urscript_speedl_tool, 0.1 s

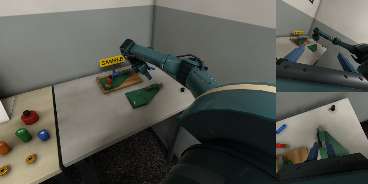R 58 405 632, 49 85 20, 41 -2 -91, 25. L -297 185 137, 62 7 79, 77 -24 -59, 110. Base. Camera 1366, 0 64 77, 100 0 0

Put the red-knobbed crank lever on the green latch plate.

speedl(in_tool([0.000, 0.000, 0.000, 0.00, 0.00, 0.00]), a=5) # right
rq_move(196) # right
speedl(in_tool([0.000, 0.000, 0.000, 0.00, 0.00, 0.00]), a=5) # left
rq_move(0) # left
set_base([0.042, -0.052, 0.00])
